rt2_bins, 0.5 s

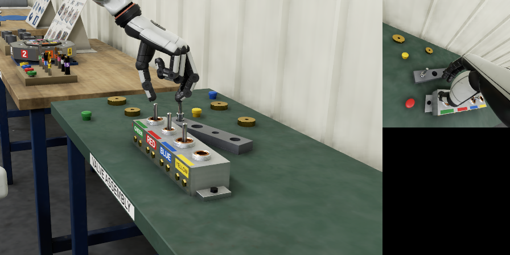R 482 -343 967, 2 -3 -100, 69 -73 3, 44, tips 21 34 176, 34 98 178, 9 99 178, -14 57 89, -30 56 81. Base. Camera -371 -1202 1275, 71 64 -31, 68 -73 3

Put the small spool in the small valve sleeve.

0 184 149 131 128 128 128 173 128 128 128 128 128 128 128 128 128 128 128 131 128 128 130 128 128 128
